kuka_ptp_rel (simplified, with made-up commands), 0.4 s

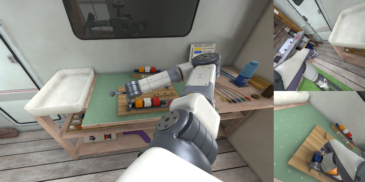R joints 40 98 -61 132 41 -75 101, 388 -468 56, 1 -1 -100, 62 -78 1, 16, tips 15 24 124, 16 66 126, 6 45 70, -10 42 62, -22 41 56. L joints 89 14 -68 86 53 -97 62, 625 2 258, 0 0 -100, -100 0 0, 96, tips 15 12 123, 21 -106 124, 4 -106 125, -13 -107 122, -28 -104 102. Torso joints 649. Base. Head -59 39. Camera 94 -73 553, 40 -67 -63, -86 -52 0

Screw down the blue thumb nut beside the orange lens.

R: GRIP(2.8)
R: SET_thumb({thumb_x -9.5, thumb_y 10.2, thumb_z -0.3})
R: SET_index({index_x 11.1, index_y -10.0, index_z -0.8})
